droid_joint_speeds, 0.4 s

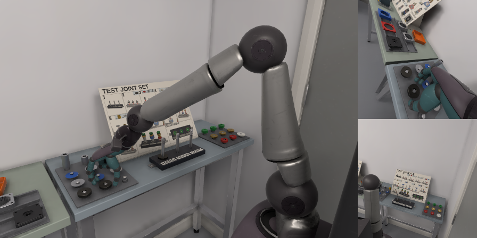R joints -20 19 2 105 12 20 -18, 527 224 18, 0 0 -100, 87 50 0, 50, tips 15 14 125, 24 79 126, 6 80 125, -10 40 66, -21 39 59. Torso joints 487. Base. Camera -28 547 428, 61 -73 -32, -76 -64 3

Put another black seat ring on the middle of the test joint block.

[0.00, 0.01, 0.00, 0.00, 0.00, -0.01, 0.00, 0.52, 0.000, 0.012, 0.000, 0.000, -0.014, 0.000, 0.000, -0.015, 0.000, 0.000, 0.000, 0.000, 0.000, 0.000, 0.000, 0.000, 0.000, 0.000, 0.000]
